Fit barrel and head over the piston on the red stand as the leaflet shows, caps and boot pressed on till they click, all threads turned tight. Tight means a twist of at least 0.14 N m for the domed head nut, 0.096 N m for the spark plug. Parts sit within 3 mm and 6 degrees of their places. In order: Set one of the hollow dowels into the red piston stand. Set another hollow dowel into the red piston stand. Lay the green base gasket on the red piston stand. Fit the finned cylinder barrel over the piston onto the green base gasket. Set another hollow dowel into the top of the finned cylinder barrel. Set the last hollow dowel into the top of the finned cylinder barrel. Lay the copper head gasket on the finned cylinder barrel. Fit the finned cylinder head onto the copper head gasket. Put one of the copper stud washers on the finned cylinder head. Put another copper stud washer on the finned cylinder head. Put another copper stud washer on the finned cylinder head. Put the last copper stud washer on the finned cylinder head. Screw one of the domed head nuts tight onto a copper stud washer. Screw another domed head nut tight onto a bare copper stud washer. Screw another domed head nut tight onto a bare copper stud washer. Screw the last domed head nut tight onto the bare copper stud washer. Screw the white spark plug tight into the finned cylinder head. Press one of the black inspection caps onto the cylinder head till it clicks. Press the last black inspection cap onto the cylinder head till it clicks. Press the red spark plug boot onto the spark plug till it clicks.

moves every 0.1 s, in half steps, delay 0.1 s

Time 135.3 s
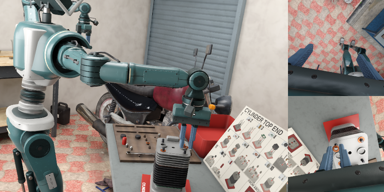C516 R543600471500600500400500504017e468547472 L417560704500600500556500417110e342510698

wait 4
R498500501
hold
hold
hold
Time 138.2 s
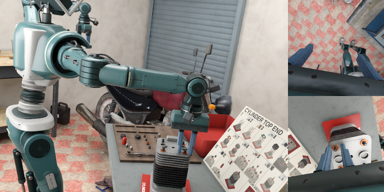C516 R543604472500600500400500504024e467548472 L417560704499600500556500417110e342511698

R490468554500486500500
R482478590500472500500
R477490609500466500500
R477498614500466500500
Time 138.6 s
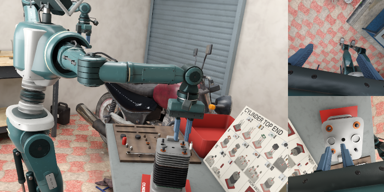C516 R540599486500600500401500489024e466547471 L417560704499600500556500417110e342511698

R479510613500466500500
R477522614501466502500
R478536608501468502500
R479546605500470500500
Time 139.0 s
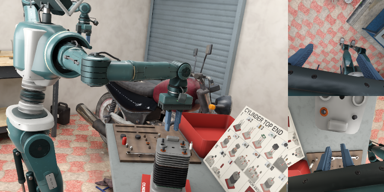C516 R534603513500600499408500462024e470547473 L417560704499600500556500417110e342511698

R479552603500470500500
R481554601503470500500
R481556601503470500500
R479556600500472500500
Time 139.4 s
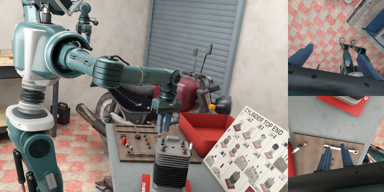C516 R529615536500600500419500442024e480550480 L417560704499600500556500417110e342511698

R479556600500472500500
R481556601500470500500e560522555
R481554599500470500500
R481552599502472499500
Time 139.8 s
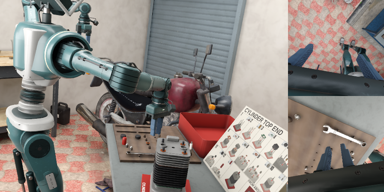C516 R525626555500600499432499427024e490554488 L417560704499600500556500417110e342511698

R481554591500472500500
R484550582500472500500
R490538557502482499500
R494524532
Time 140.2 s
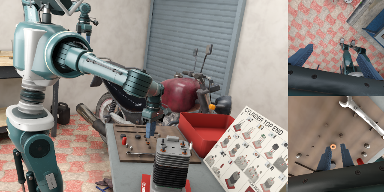C516 R521638574500600499448499414024e500561504 L417560704499600500556500417110e342511698

R498512511
R500504503
hold
hold
R499514498
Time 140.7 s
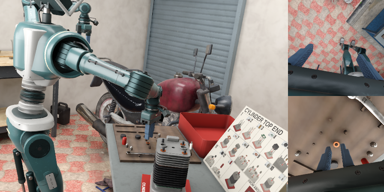C516 R520640577500600500449500414024e502563507 L417560704500600500556500417110e342511698

R499526498
R500530500
R501524502500498500500
R500514500
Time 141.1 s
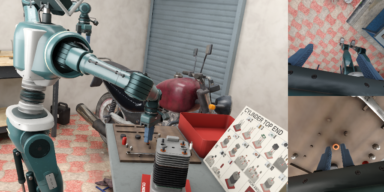C516 R520645577500600500449500414024e502565508 L417560704499600500556500417110e342511698

hold
R500500500
hold
R500500500500500500476
hold
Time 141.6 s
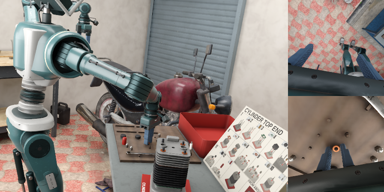C516 R520646577500600500450500414024e502565508 L417560704500600500556500417110e342511698

hold
hold
R500496500
R500482497
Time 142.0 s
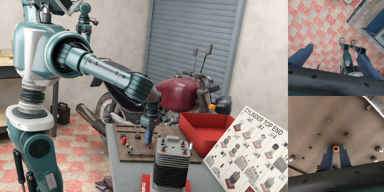C516 R520646577500600500450500414017e502565508 L417560704500600500556500417110e342511698

R500464487500504500500
R502448459500522500500
R505438429500540500500
R505438409501548502500
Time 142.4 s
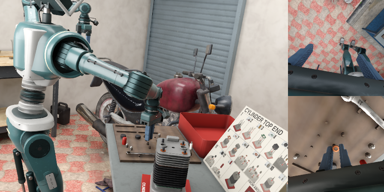C516 R521637571500600500440500420017e498560499 L417560704499600500556500417110e342511698

R505440402501552502500
R506442404498552501500
R506442401498552501500
R506444404500550500500
